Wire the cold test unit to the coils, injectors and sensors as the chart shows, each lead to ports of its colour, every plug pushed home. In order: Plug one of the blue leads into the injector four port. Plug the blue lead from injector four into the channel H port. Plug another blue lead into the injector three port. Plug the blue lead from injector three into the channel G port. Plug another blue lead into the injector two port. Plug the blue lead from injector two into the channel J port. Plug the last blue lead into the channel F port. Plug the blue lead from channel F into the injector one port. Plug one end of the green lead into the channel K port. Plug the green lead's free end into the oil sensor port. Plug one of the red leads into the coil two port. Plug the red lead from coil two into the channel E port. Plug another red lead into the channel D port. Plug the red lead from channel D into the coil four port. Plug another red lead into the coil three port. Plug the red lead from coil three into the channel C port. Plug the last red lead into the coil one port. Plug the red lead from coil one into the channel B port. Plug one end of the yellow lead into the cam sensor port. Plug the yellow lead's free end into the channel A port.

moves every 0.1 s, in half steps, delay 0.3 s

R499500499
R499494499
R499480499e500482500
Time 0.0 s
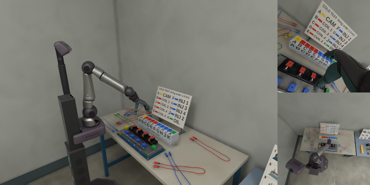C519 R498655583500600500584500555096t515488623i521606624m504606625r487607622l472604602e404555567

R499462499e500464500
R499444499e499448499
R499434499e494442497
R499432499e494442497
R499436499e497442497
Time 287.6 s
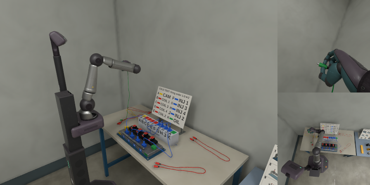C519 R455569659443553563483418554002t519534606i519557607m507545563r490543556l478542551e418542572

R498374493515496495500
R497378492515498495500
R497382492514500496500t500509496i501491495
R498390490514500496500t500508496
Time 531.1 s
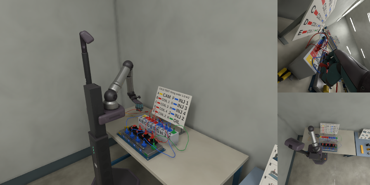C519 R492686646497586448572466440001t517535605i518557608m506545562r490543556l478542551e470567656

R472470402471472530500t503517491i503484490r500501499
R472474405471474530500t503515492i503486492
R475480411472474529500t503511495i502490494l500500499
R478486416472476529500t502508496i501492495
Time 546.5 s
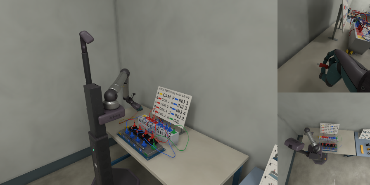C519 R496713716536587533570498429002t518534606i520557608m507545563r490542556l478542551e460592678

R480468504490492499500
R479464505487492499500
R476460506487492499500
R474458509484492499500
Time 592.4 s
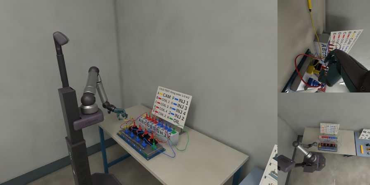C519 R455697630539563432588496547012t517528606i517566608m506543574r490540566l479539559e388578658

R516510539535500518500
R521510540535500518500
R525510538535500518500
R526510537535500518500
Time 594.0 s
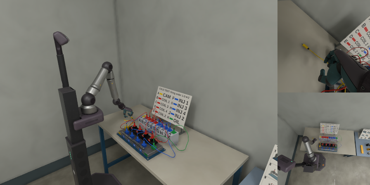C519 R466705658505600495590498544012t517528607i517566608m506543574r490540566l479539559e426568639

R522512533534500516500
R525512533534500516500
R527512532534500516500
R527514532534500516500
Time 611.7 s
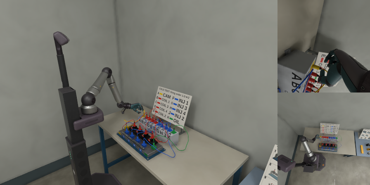C519 R499685653577540451555496583015t517526607i517568607m506543574r490540566l479539560e416577652

R455400527
R464424519
R477450511
R488472505
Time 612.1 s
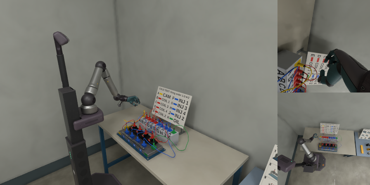C519 R491667659577540451555496583015t517526607i517568607m506543574r490540566l479539560e405562643

hold
hold
hold
hold
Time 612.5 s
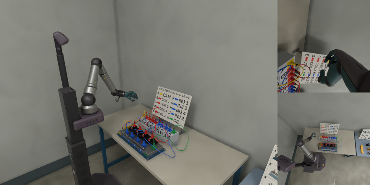C519 R487659661577540451555496583015t517526607i517568607m506543574r490540566l479539560e401557638

hold
hold
hold
hold
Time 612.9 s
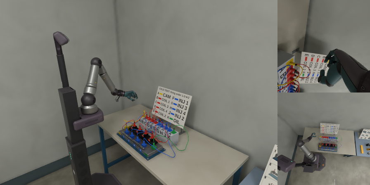C519 R487658661577540451555496583015t517526607i517568607m506543574r490540566l479539560e401557638

hold
hold
hold
hold
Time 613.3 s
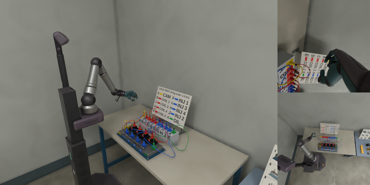C519 R487658661577540451555496583015t517526607i517568607m506543574r490540566l479539560e401557638

done
